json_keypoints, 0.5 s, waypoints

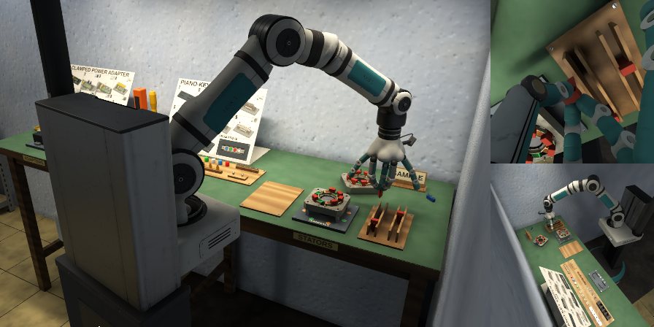R 619 -267 104, 1 0 -100, -97 -23 -1, 8, tips 0 -12 146, 93 -30 143, 7 10 146, -7 10 146, -94 -31 143. Base. Camera -477 -632 644, 72 57 -40, 62 -78 0
{"arm": {"points": [617.4, -267.4, 223.8, 632.4, -263.8, 104.0, 604.8, -270.2, 103.7], "thumb": [0.0, -11.9, 145.8], "index": [93.4, -30.3, 143.1], "middle": [6.7, 10.1, 145.7], "ring": [-6.9, 10.4, 145.6], "little": [-93.8, -30.7, 143.1]}, "base": [0.0, 0.0, 0.000]}

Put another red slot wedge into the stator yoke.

{"arm": {"points": [571.6, -165.5, 253.2, 580.2, -158.2, 133.3, 565.0, -171.1, 133.1], "thumb": [0.0, 7.2, 132.7], "index": [89.7, -28.9, 144.5], "middle": [-2.2, -4.7, 134.7], "ring": [1.1, -4.1, 135.6], "little": [-91.4, -29.8, 144.8]}, "base": [-0.1, 0.1, 0.000]}
